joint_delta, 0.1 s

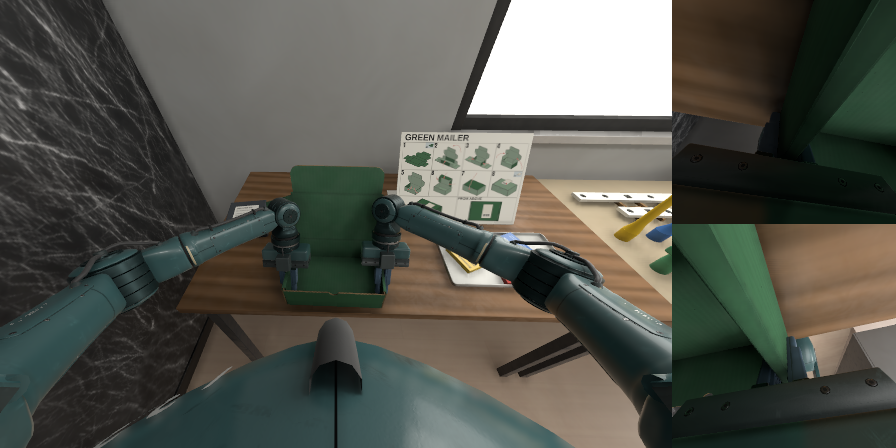R joints 56 24 -72 79 83 -103 55, 398 -116 43, -47 2 -88, -4 -100 0, 9. L joints 56 25 -74 78 79 -100 49, 410 122 27, -40 1 -91, -5 -100 1, 13. Torso joints 415. Base. Head 0 45. Camera 107 -1 565, 71 0 -71, 0 -100 0

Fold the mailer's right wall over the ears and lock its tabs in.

R492493495481492513486499 L492483493452516489477500 T498 B500500500 E501500
